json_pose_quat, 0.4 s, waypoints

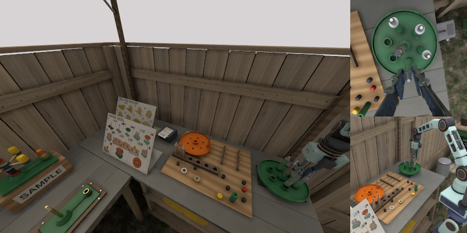R 604 -81 178, 2 1 -100, 25 -97 -1, 20. Base. Camera -11 191 727, 64 52 -57, 63 -77 0
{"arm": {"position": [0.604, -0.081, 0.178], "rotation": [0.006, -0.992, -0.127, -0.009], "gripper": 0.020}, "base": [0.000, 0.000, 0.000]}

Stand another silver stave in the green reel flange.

{"arm": {"position": [0.600, -0.080, 0.174], "rotation": [0.000, -0.992, -0.127, -0.004], "gripper": 0.000}}
